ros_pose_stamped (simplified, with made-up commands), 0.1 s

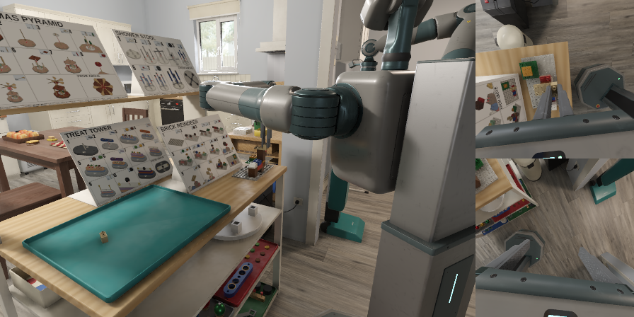R 460 -390 305, 0 0 -100, 0 -100 0, 128. L 635 27 141, 0 0 -100, -80 -61 0, 15. Base. Camera -431 671 458, 87 -40 -30, -42 -91 -1
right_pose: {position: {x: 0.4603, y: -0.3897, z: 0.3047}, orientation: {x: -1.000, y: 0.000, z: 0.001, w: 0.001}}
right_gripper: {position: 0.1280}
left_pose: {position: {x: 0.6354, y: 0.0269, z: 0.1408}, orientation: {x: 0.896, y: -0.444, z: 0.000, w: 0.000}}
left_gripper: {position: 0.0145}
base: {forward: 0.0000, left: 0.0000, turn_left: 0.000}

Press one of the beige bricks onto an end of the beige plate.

right_pose: {position: {x: 0.4602, y: -0.3894, z: 0.3047}, orientation: {x: -1.000, y: 0.000, z: 0.001, w: 0.000}}
left_pose: {position: {x: 0.6353, y: 0.0262, z: 0.1421}, orientation: {x: 0.896, y: -0.443, z: 0.000, w: 0.000}}
left_gripper: {position: 0.0000}
base: {forward: -0.0001, left: 0.0001, turn_left: 0.000}
